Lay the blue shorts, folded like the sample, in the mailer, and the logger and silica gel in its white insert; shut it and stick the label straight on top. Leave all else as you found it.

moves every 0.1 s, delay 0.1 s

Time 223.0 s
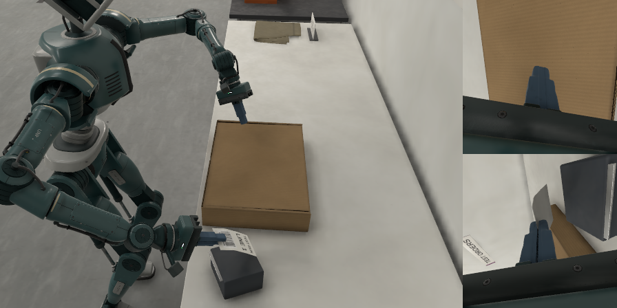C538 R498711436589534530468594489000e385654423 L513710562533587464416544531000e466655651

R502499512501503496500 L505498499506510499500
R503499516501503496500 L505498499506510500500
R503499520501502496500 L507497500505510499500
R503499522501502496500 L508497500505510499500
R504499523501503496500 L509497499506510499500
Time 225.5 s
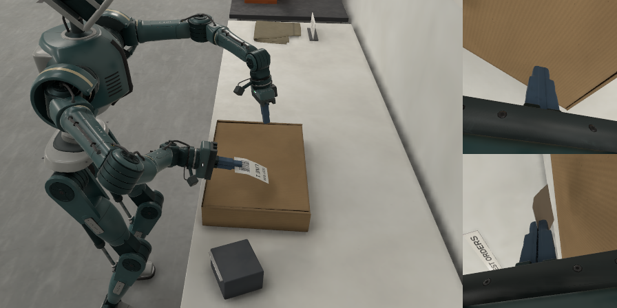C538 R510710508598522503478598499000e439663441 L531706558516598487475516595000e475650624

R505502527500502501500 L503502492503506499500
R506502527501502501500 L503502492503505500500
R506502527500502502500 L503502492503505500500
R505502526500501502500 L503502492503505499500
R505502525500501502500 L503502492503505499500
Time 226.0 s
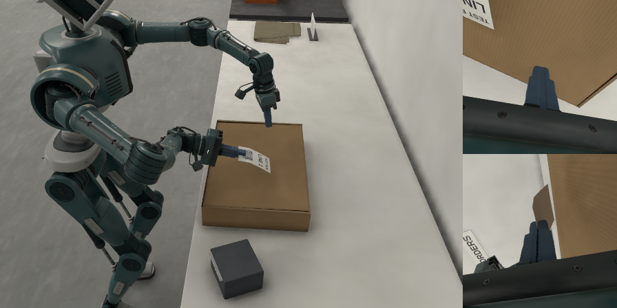C538 R513711523597525500475597500000e451667454 L533707554516598491486511598000e475650616

R505503524500502502500 L502502492503506499500
R506503523 L502502493503506500500
R505502522500501501500e512502524 L502502493503505500500
R505502520500502502500e512498524 L501502493503505499500
R504502517500502502500e510498521 L501502494503506499500
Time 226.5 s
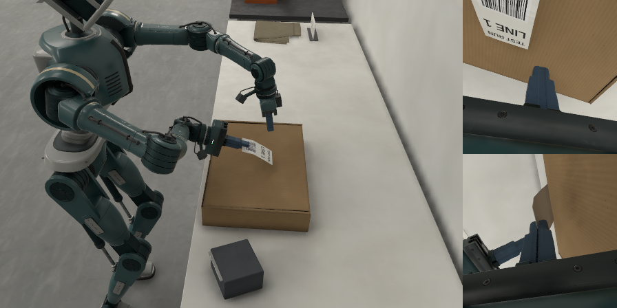C538 R516713535596528497472596501000e458670467 L534709550516599495496505600000e475651608

R504502515e507500517 L501502495503506500500
R503502512501501501500e506498514 L501502495503505500500
R502502509501502502500e505498513 L501501496502505499500
R501501505e503498508
L500500499501501500500
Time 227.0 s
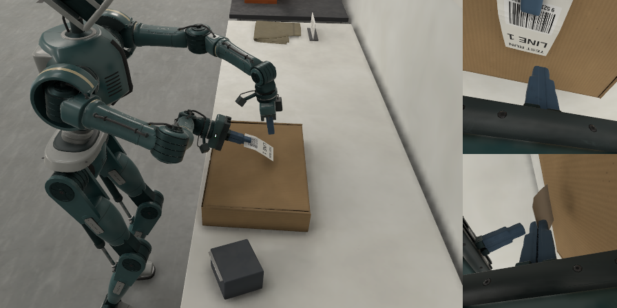C538 R517714542595531494469595502000e462669476 L535709547517599498506501600000e474651603

hold
L499500499500500500500
hold
hold
hold
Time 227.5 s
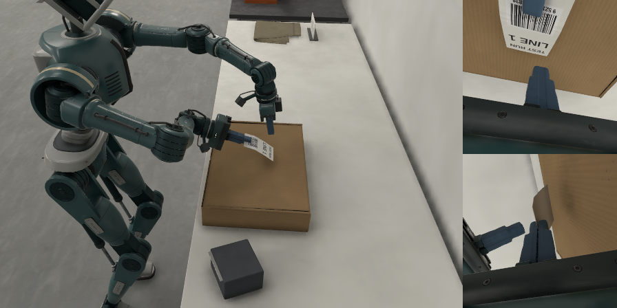C538 R517714542595531494469595502000e463668477 L535709547517599499507500600000e474651603

hold
R501500500 L501500500
hold
L501500500
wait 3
R501501499500500501500
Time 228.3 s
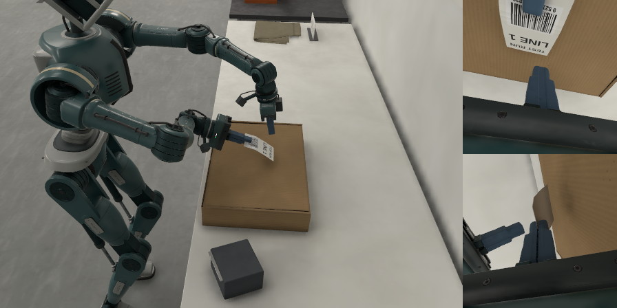C538 R518714542595531494469595502000e463668477 L535709547517599499507500600000e474651602

R501502499 L500501499
R501503499500500501500 L500501498
R501504500500500502500 L500501498
R502504500 L500502499
R502504500500500502500 L499503498
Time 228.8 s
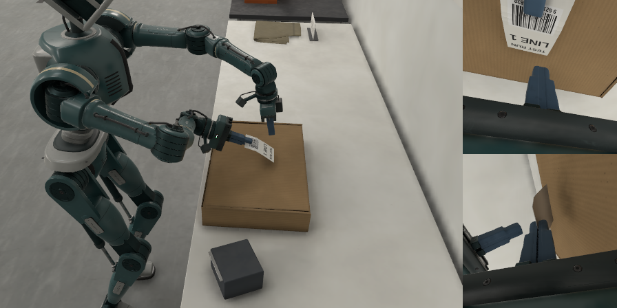C538 R518715542594533494467594502000e463668476 L535710546517599499507500600000e474651602

R501505500 L499503498
R501505499500500501500 L500502498
R501505500500500502500 L500503498
R501504500 L500503497
R501504500500500501500 L500504498
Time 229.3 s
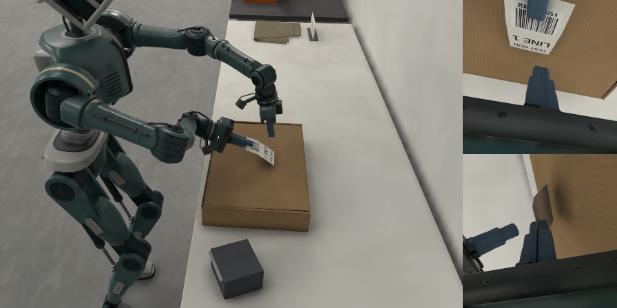C538 R519718542593536494464593502000e462669477 L535711545517599499507500600000e474652601

R500504500500500502500 L500504498
R499504500 L500504498
R499504500501500502500 L500504498
R498504500501500502500 L500504498
R498503500500500502500 L500504498
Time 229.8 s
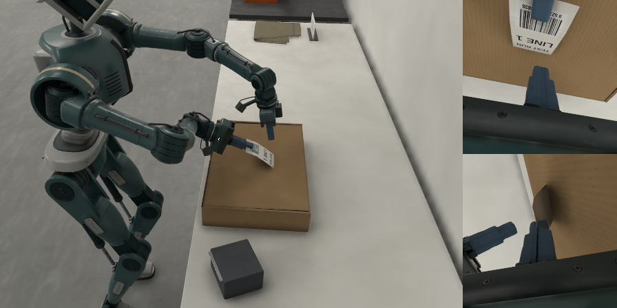C538 R519720542592539494461592503000e462670477 L535713544517599499507500600000e473653599

R497503500500500503500 L499504498
R497503500500500503500e502494502 L499505498
R497503500500500502500e503492504 L500506498
R497504500500500502500e503492504 L500506499
R497504500500500502500 L499507499
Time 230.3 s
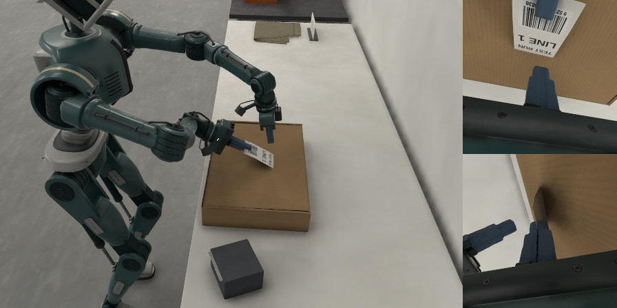C538 R517722542590543494457590503000e463668477 L535716543517599499507500600000e473655598

R498503500500500502500 L499508498
R498504500500500503500 L500508498
R499504500500500503500 L500508498
R499503500500500502500 L499509498
R499503500500500502500 L499509498e499501497
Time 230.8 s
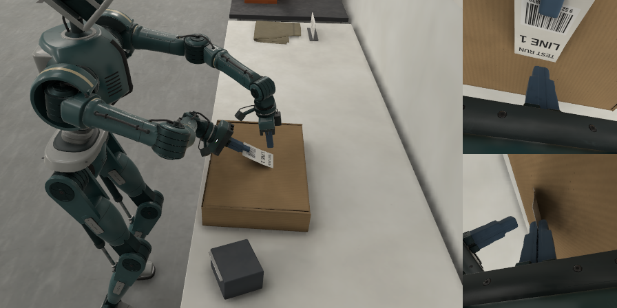C538 R516724542588547494453588503000e463667478 L534720542517599499507500600000e473657596

R499504500500500502500 L500508499
R499503500500500502500 L500507499
R499503500500500503500 L499507499
R499503500 L499506499
R500502500501500502500 L500505499
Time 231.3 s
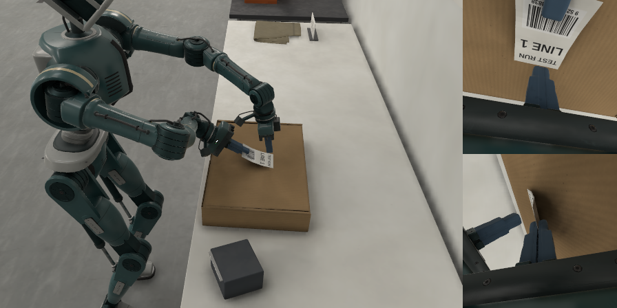C538 R515726542586551494449586503000e463667477 L534725541517599499507500600000e472659595

R500502500501500502500 L500505499
R500501500
R500500500500500501500
R500500500
hold
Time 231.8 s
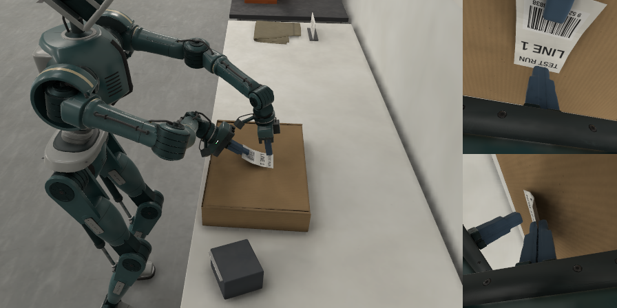C538 R515727542585553495447585504000e463667477 L534727541517599499507500600000e472660594

hold
L500502500
L500505500
L500507500
L501508500
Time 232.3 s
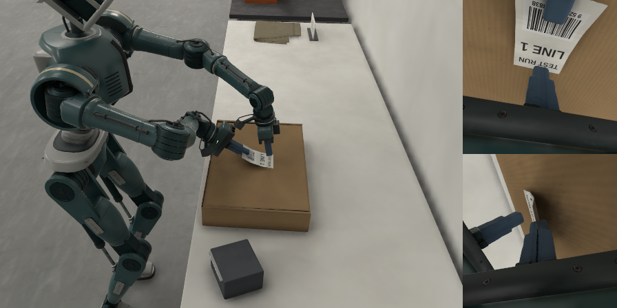C538 R515726542584553495447585504000e463667477 L534727541517599499507500600000e472661594

L501509500
L500508500
L500507500
L500506500
L500505500
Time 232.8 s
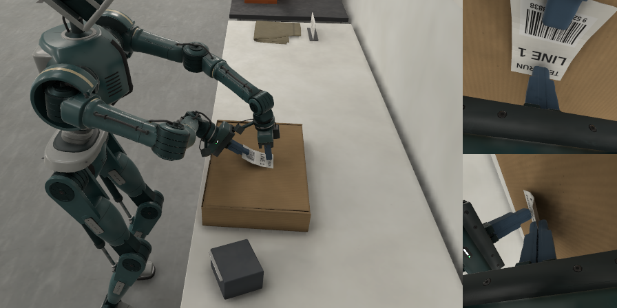C538 R515726542584553495447585504000e463667477 L534732541517599499507500600000e471663593

L500504500
L500504500
L500504500
L501505500
hold
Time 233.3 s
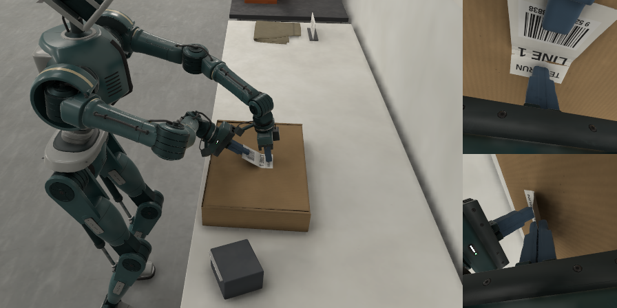C538 R515726542585553495447585504000e463667477 L534733541517599499507500600000e471664592

L501506500
hold
hold
hold
hold
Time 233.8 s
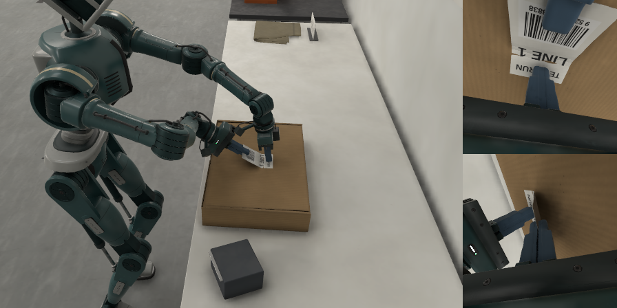C538 R515726542585553495447585504000e463667477 L534733541517599499507500600000e471664592

hold
hold
R499500500499500500510
R499500500499500500508
hold
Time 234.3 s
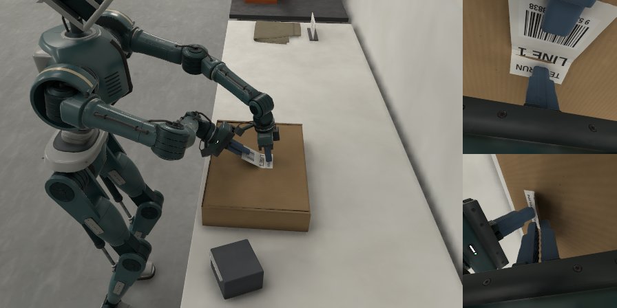C538 R515727542585553494447585503009e463667477 L534733541517599499507500600000e471664592

hold
R500499501500500500505
hold
hold
hold
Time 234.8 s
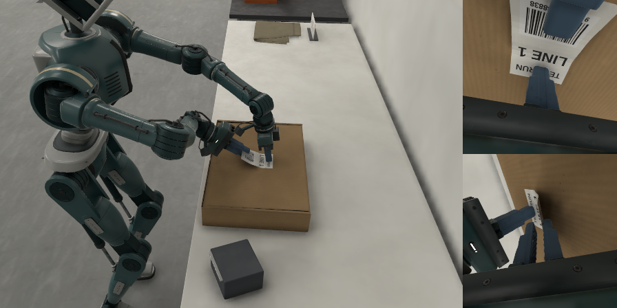C538 R515726542585553494447585503011e463667477 L534733541517599499507500600000e471664592

R501501499500500500506
hold
hold
R501500500
hold
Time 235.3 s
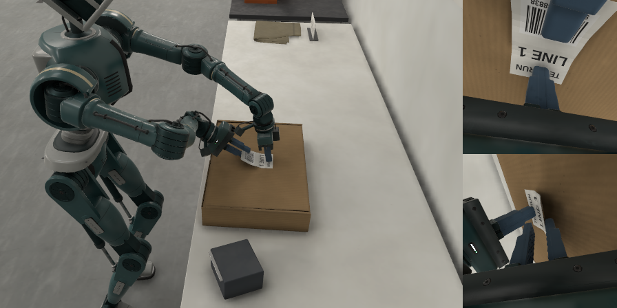C538 R515726542585553494447585503017e463667477 L534733541517599499507500600000e471664592

R500500500
R499501500
R499501500
R498501500
R497500500
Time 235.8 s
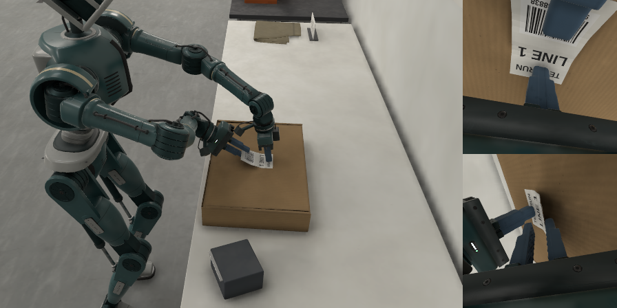C538 R514726542585553494447585503017e463667477 L534733541517599499507500600000e471664592

R496500500500500500503
R495499500
R493499501
R493499501
R492500501
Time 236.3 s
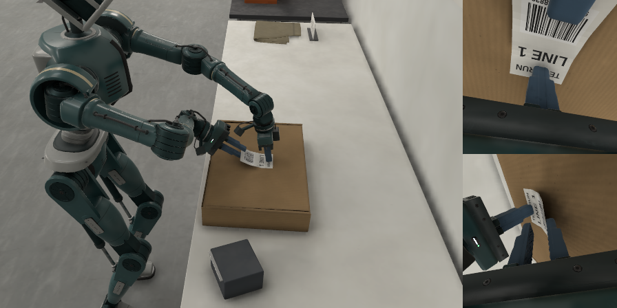C538 R511725542585553494448585503020e463667477 L534733541517599499507500600000e471664592

R492499500
R493499500500500501503
R493498500
R493497499500500500500
R494496498500500499500
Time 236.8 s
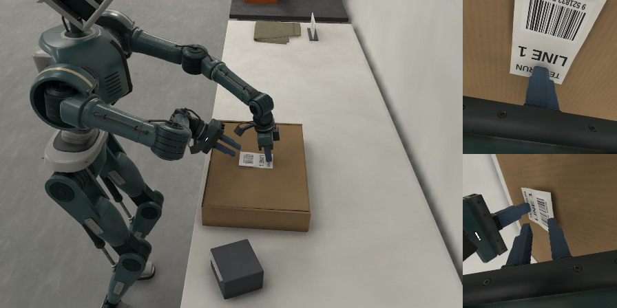C538 R506724542585553495447585503023e463667477 L534733541517599499507500600000e471664592

R494495495500499499504
R494493493500499499500
R494492490500499499503
R494491489500498498500
R494490487
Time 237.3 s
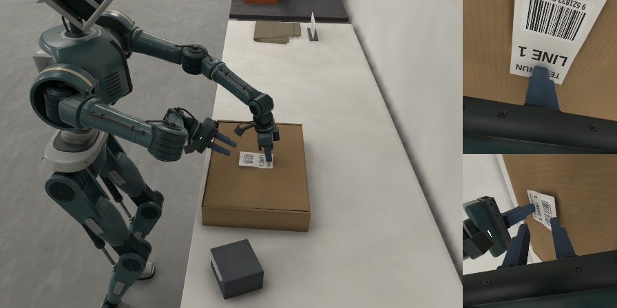C538 R502720539586551496449586502030e462665473 L534733541517599499507500600000e471664592

R493490486500499499500
R494490485500499499505
R495491484500499499500
R495492483500498499500
R495492482500498498500
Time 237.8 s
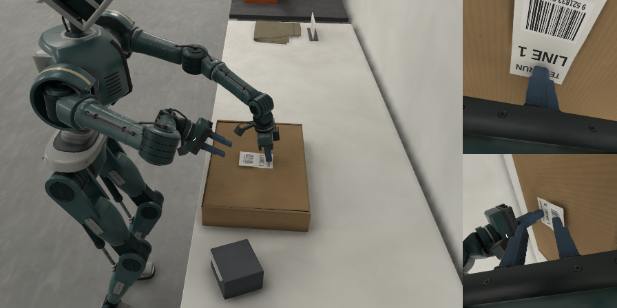C538 R498714531587549499451587501035e458660464 L534733541517599499507500600000e471664592

R495492479500498498504
R495493475500498498500
R495493472500498498500
R495493470500499498500
R495492468500499498505
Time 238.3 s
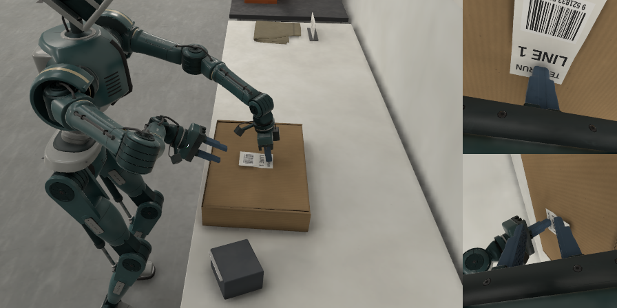C538 R495709518589545502455589499039e449656450 L534733541517599499507500600000e471664592

R494493468500498498500
R494494468500498498500
R495494469500498498500
R496495470500498498504
R496495472500498498500
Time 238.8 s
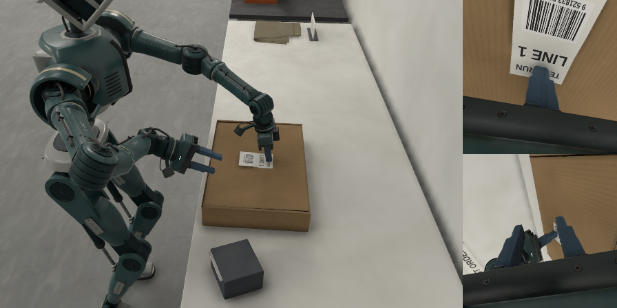C538 R491705501591541506459591498048e428652433 L534733541517599499507500600000e471664592

R497496476500498498500
R497498480500498498500
R499498486
hold
R501501499500500500503
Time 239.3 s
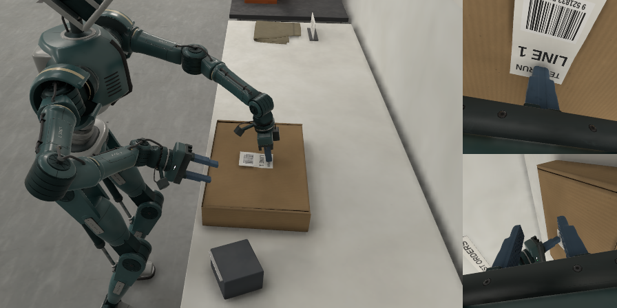C538 R489703490592537509463593497048e407653425 L534733541517599499507500600000e471664592

hold
hold
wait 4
R502501500
hold
hold
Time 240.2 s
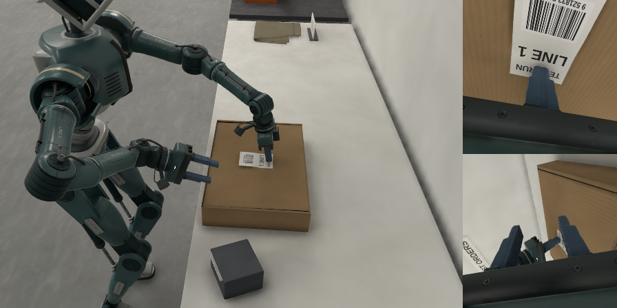C538 R490703490592537509463593497051e407653425 L534733541517599499507500600000e471664592

hold
L500503501
L499499501
L498495501
L496492501
L491494501
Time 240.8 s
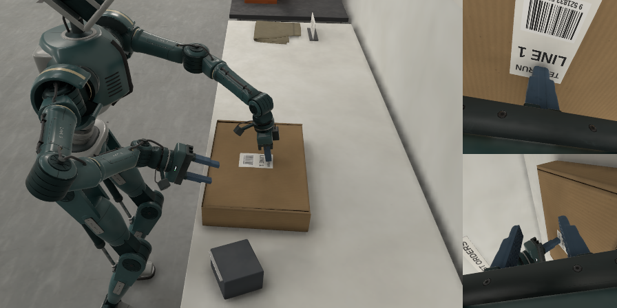C538 R490703490592538509463593497051e407653425 L533733541517599499507500600000e471664594

L487497501
L485498501
L486499500e503494512
L490502500e501495508
L494504500
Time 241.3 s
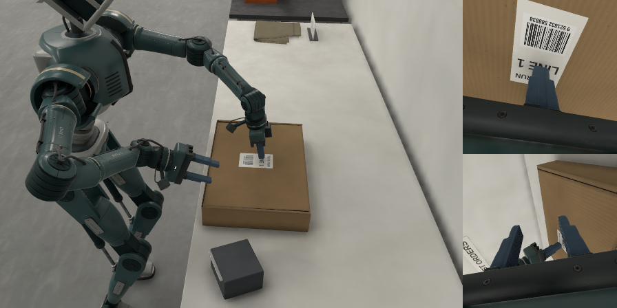C538 R490703490592537509463593497051e407653425 L527731542517598499507500600000e474661602

L497507500
L498508500
L498507500
L499505501
hold
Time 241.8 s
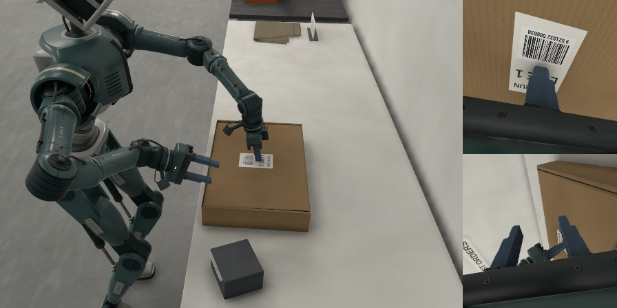C538 R490703490592538509463593497051e407653425 L525734542517599499507500600000e474662602

hold
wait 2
L499501501
L498497501
L497494501
L496491501
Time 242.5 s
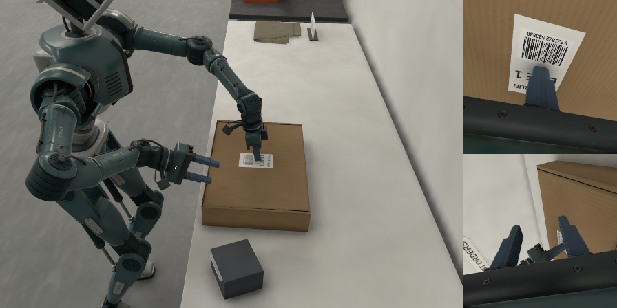C538 R490703490592538509463593497051e407653425 L524733542517599499507500600000e474661603

L490493501
L485496501
L483498501
L483499500
L488502500
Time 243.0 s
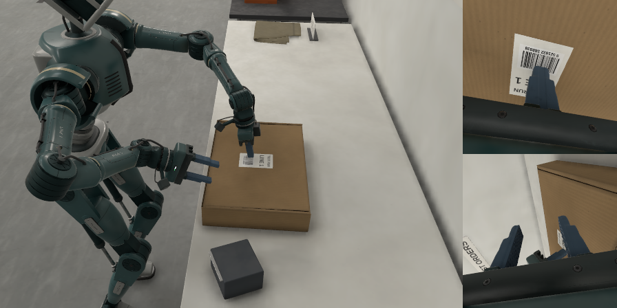C538 R490703490592537509463593497051e407653425 L517730543517599499507500600000e475659608

L494505500
L497508500
L497509500
L498508500
L499506500
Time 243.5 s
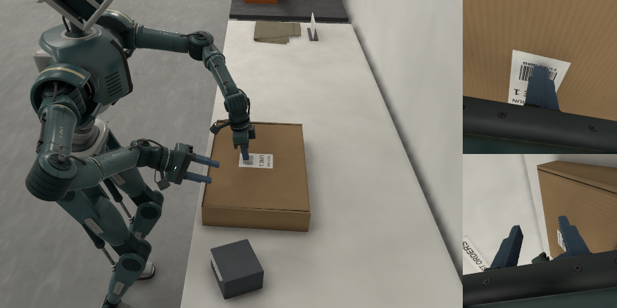C538 R490703490592537509463593497051e407653425 L514734542517599499507500600000e475660609

hold
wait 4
L500501500
L500498500
L500495500
L500493500500500500513
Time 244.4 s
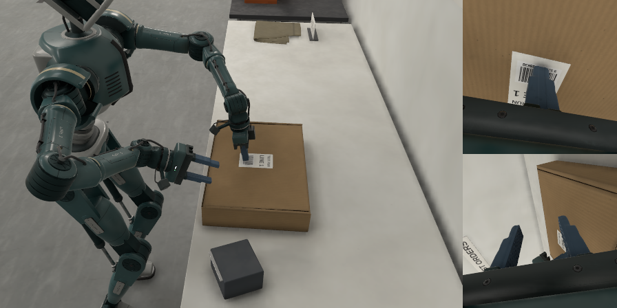C538 R490703490592538509463593497051e407653425 L514733542517599499507500600000e475660609

Le500494501
L500498500
L500499499
L499500499500500500514
hold
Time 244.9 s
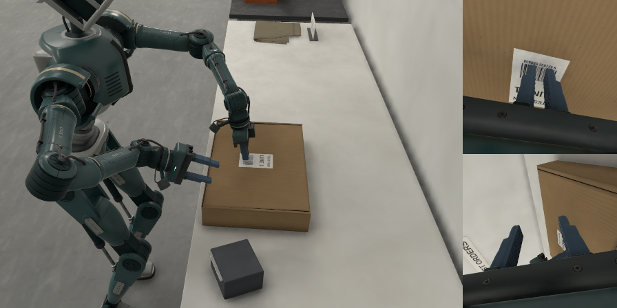C538 R490703490592537509463593497051e407653425 L514732542517599499507500600017e475658610

hold
hold
L500500500500500500513
hold
hold
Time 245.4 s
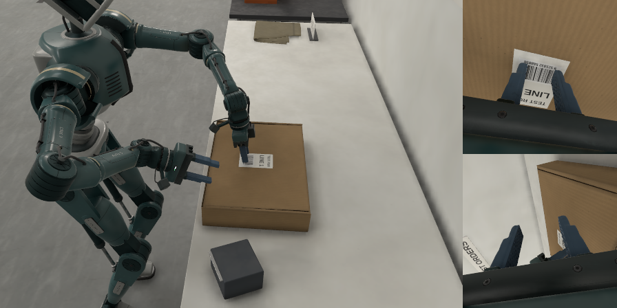C538 R490703490592537509463593497051e407653425 L514732542517599499507500600040e475658609

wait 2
L500501500
L499503500
L499506500
L499507500
L500506501
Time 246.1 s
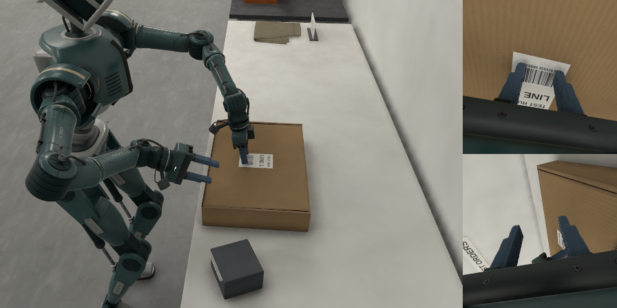C538 R490703490592537509463593497051e407653425 L513733542517599499507500600040e475659609

L500504501
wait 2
L501501501
L502499501
L504495500
L505492500
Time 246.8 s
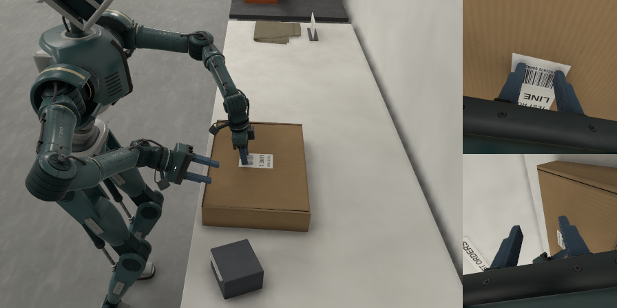C538 R490703490592538509463593497051e407653425 L514734542517599499507500600040e475660609

L510493499
L516496499
L518498499
L517499499
L512501499
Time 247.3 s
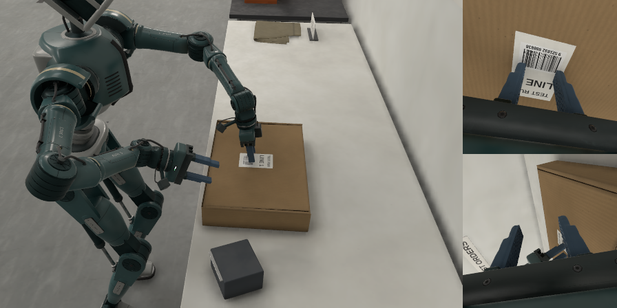C538 R490703490592537509463593497051e407653425 L520731542517599499507500600040e474660606

L507504500
L504506500
L503507500
L502507499
L501505500
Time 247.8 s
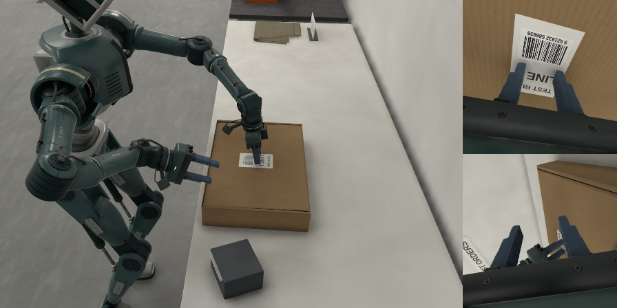C538 R490703490592537509463593497051e407653425 L524733542517599499507500600040e474662603

L500504500
L500503500
L501501500
L502498500
L503495500
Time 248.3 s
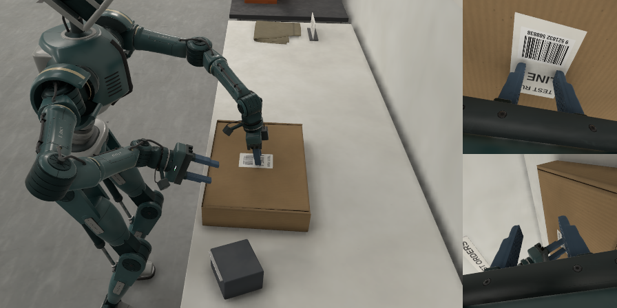C538 R490703490592537509463593497051e407653425 L525734542517599499507500600040e474662603

L504493499
L509494499
L515496499
L517498499
L516499500
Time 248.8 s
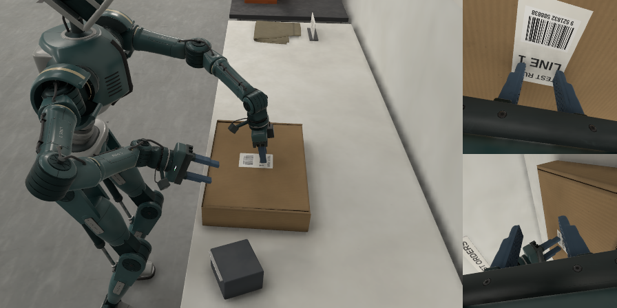C538 R490703490592537509463593497051e407653425 L530731541517599499507500600040e473662599

L512503500
L507507500
L504509500
L503508500
L501505499
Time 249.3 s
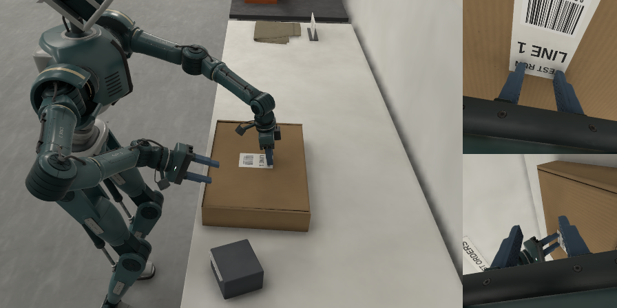C538 R490703490592537509463593497051e407653425 L535733541517599499507500600040e470664591

hold
hold
R501500498500500499500 L500501500
R501499496500500498504e493504500 L500498500500500500503
R500499495500500498500e490504498 L499494500
R499498495500500498503e490503498 L499490501500500500503
